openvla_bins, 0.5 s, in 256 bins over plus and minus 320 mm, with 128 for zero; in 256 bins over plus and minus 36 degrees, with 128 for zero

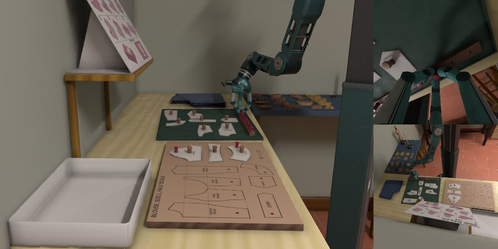R 254 -68 1818, 0 96 27, 89 -12 45, 8, tips 0 -11 153, 11 6 153, -12 7 153. Base. Camera 455, 0 -96 -27

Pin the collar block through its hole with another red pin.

126 116 120 128 126 128 0 128 130 127 125 126 127 131 127 126 128 128 128
